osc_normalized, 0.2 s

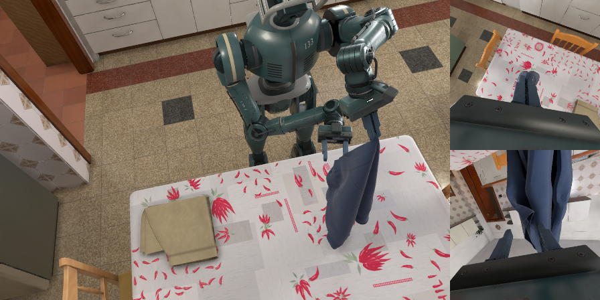R 491 38 356, 94 -35 4, 35 94 0, 54. L 583 57 633, 49 22 -84, 17 -97 -16, 4. Base. Camera 997 -340 1404, -52 2 -85, 22 97 -11

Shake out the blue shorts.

[0.099, -0.043, 0.006, 0.000, 0.000, 0.000, 0.02, 0.000, 0.000, 0.000, 0.000, 0.000, 0.000, 0.90, 0.000, 0.000, 0.000]
